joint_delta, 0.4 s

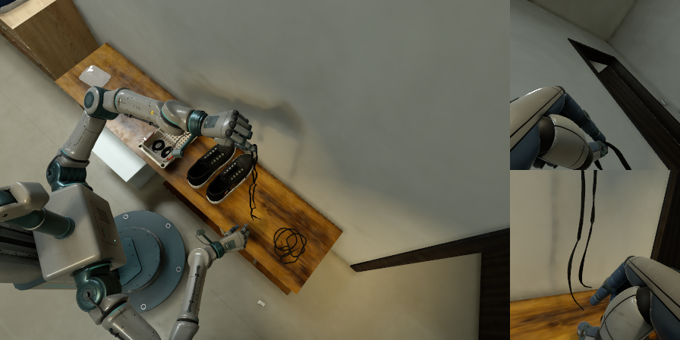R joints 104 68 46 127 -27 54 -50, 559 -161 551, 51 44 -74, 86 -32 40, 9, tips 15 27 122, 15 67 123, 6 36 87, -9 31 78, -18 32 71. L joints 127 25 92 74 -101 -19 46, 622 -93 1130, 65 -64 -41, -29 29 -91, 0, tips 15 -42 123, 19 -50 119, 7 -34 72, -8 -29 64, -17 -31 57. Torso joints 440. Camera 466 -383 1849, 18 31 -94, 91 -42 4

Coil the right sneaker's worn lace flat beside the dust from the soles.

R494499519477595513579501t500500500i500500500m500500500r500500499l501500500 L354525586619190461715500t503477489i501516492m500500499r500500499l500500500
